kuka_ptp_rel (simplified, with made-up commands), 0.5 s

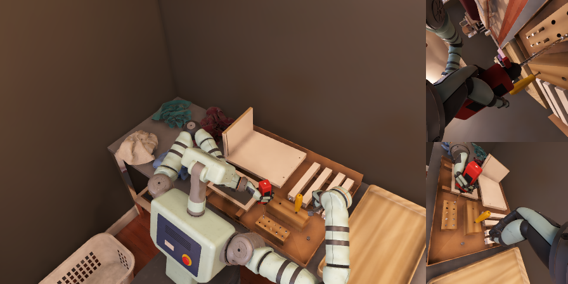R joints 154 121 -99 118 154 -100 19, 402 -343 300, 0 0 -100, 70 71 0, 0, tips 10 34 104, 17 41 105, 4 42 105. L joints 120 44 -85 134 26 -50 32, 419 -137 214, 82 -49 -31, 51 86 0, 17, tips 10 -17 107, 18 -51 100, 4 -41 98. Torso joints 113. Base. Camera -337 -603 1373, 50 52 -69, 65 -75 -9

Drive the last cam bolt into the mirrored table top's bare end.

R: PTP_REL {A1 -0.05, A2 -0.07, A3 -0.09, A4 -0.13, A5 -0.04, A6 0.08, A7 -0.14}
L: PTP_REL {A1 -0.69, A2 -0.15, A3 -0.16, A4 0.00, A5 -0.63, A6 -0.13, A7 -0.07}
L: GRIP(1.8)
